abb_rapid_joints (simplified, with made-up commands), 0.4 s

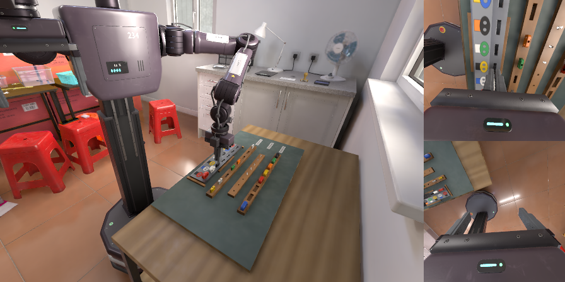R joints -9 138 37 123 -74 49 151, 374 -239 422, 0 0 -100, 0 -100 0, 110. L joints 88 54 -117 116 -64 -13 74, 373 224 68, 0 0 -100, 96 26 0, 3. Torso joints 731. Base. Camera 841 -242 536, -64 58 -50, 66 75 3
T_ROB_R: MoveAbsJ [-9.4,138.0,36.9,123.3,-73.9,49.3,151.2], v10, fine, tool0;
T_ROB_R: g_MoveTo 110.0;
T_ROB_L: MoveAbsJ [88.0,54.0,-117.1,115.8,-64.3,-13.2,74.3], v10, fine, tool0;
T_ROB_L: g_MoveTo 2.9;
Set_torso [731.1];
Set_base [0.0,0.0,0.0];

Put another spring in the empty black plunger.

T_ROB_L: MoveAbsJ [87.7,54.0,-117.2,115.6,-63.9,-13.5,74.0], v10, fine, tool0;
T_ROB_L: g_MoveTo 4.4;
Set_base [0.1,0.0,0.0];
